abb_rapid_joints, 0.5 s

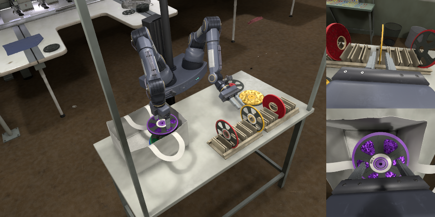R joints 23 23 -12 81 -13 65 -115, 433 -496 148, 0 1 -100, 100 -7 0, 91. L joints -40 63 -11 93 41 -41 -30, 631 -89 102, 91 -16 -38, -17 -99 0, 26. Torso joints 520. Base. Camera 1232 -1085 1051, -62 47 -63, 67 73 -11
T_ROB_R: MoveAbsJ [23.4,23.1,-11.5,81.0,-12.9,65.5,-115.2], vmax, fine, tool0;
T_ROB_R: g_MoveTo 91.0;
T_ROB_L: MoveAbsJ [-39.5,62.7,-11.0,93.2,40.6,-40.7,-30.0], vmax, fine, tool0;
T_ROB_L: g_MoveTo 25.7;
Set_torso [520.3];
Set_base [0.0,0.0,0.0];

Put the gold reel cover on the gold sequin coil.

T_ROB_R: MoveAbsJ [25.8,31.3,-13.5,86.3,-11.0,51.2,-116.5], vmax, fine, tool0;
T_ROB_R: g_MoveTo 85.8;
T_ROB_L: MoveAbsJ [-38.7,64.2,-11.3,90.6,40.4,-39.5,-30.4], vmax, fine, tool0;
T_ROB_L: g_MoveTo 0.0;
Set_torso [521.2];
